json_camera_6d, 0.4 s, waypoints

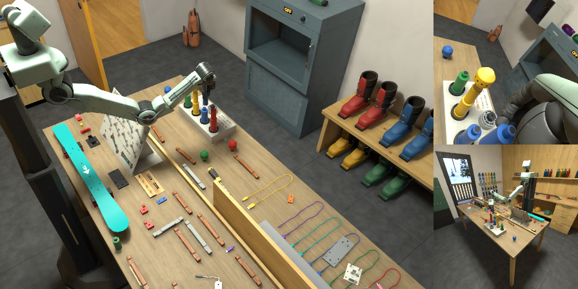R -59 -264 1935, -1 71 70, 14 -70 70, 22, tips 19 34 148, 31 75 150, 9 74 150, -13 51 68. Base. Camera 2298, 0 -71 -71
{"arm": {"position": [-0.059, -0.264, 1.935], "rotation": [-0.990, -0.101, 0.094, 0.138, -0.698, 0.703], "gripper": 0.022, "thumb": [0.019, 0.034, 0.148], "index": [0.031, 0.075, 0.150], "middle": [0.009, 0.074, 0.150], "ring": [-0.013, 0.051, 0.068]}, "base": [0.000, 0.000, 0.000]}

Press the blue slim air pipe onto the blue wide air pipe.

{"arm": {"position": [-0.069, -0.261, 2.011], "rotation": [-0.998, -0.051, 0.047, 0.069, -0.710, 0.701], "gripper": 0.007, "thumb": [0.020, 0.047, 0.145], "index": [0.030, 0.069, 0.148], "middle": [0.008, 0.067, 0.147], "ring": [-0.013, 0.051, 0.068]}, "base": [0.000, 0.000, 0.000]}
